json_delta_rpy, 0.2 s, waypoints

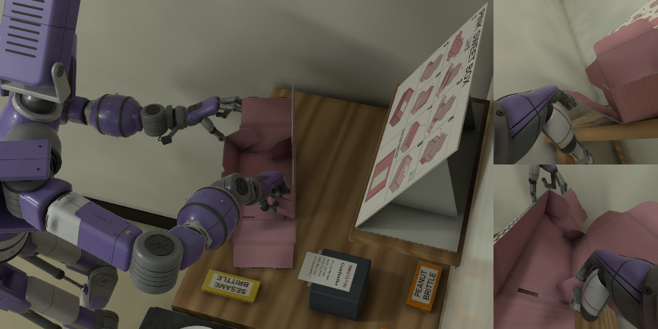R 600 -79 873, 42 -7 -90, 50 85 17, 0, tips 15 37 105, 19 50 108, 7 46 61, -10 43 56. L 530 226 861, 80 -19 -56, -59 -19 -78, 92, tips 15 7 124, 23 -100 125, 6 -100 126, -10 -40 66. Base. Camera 418 -1266 2304, 6 68 -73, 99 -13 -4

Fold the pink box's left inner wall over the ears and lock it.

{"right": {"position": {"x": -1.4, "y": -1.0, "z": -15.0}, "rotation": {"roll": -0.4, "pitch": 0.9, "yaw": 0.7}, "thumb": {"thumb_x": 6.3, "thumb_y": 22.6, "thumb_z": -15.9}, "index": {"index_x": 5.0, "index_y": -20.6, "index_z": -18.6}, "middle": {"middle_x": 0.0, "middle_y": -1.0, "middle_z": 1.4}, "ring": {"ring_x": 0.1, "ring_y": -1.7, "ring_z": 1.3}}, "left": {"position": {"x": 1.2, "y": -0.6, "z": -0.7}, "rotation": {"roll": -0.2, "pitch": 0.3, "yaw": -0.1}, "thumb": {"thumb_x": -0.1, "thumb_y": 0.1, "thumb_z": 0.0}, "index": {"index_x": 0.6, "index_y": -0.7, "index_z": -0.3}, "middle": {"middle_x": 0.0, "middle_y": -0.5, "middle_z": -0.5}, "ring": {"ring_x": 0.0, "ring_y": -0.8, "ring_z": -0.5}}, "base": {"forward": 0.1, "left": -0.1, "turn_left": 0.0}}
